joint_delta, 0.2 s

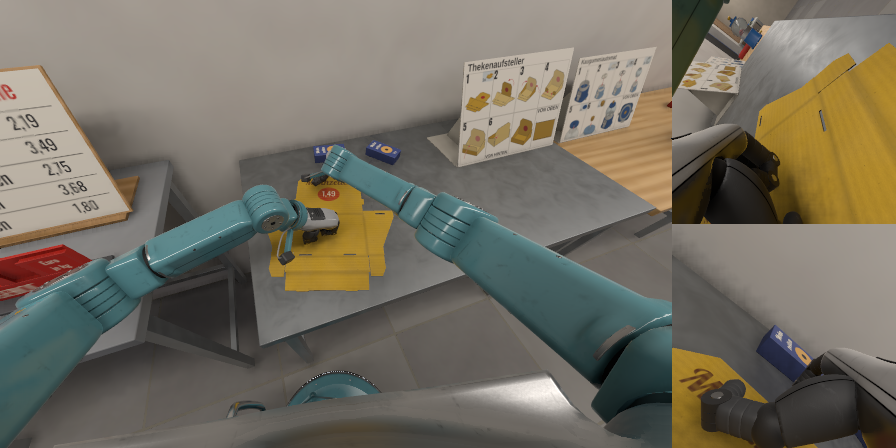R joints 70 1 -63 44 8 -53 61, 729 -70 3, 23 -3 -97, 97 -11 23, 22, tips 70 22 91, 17 74 107, 6 44 74. L joints 61 23 -71 98 49 -55 -6, 499 -18 2, 18 0 -98, -32 94 -6, 6, tips 16 -20 107, 20 -42 64, 6 -40 64. Torso joints 253. Base. Camera 164 -9 499, 60 -7 -80, -12 -99 0

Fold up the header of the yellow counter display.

R501492500475495522504501t500500499i500500500m500500499 L488496496478494522488499t500501500i500501500m500500500 B500500500
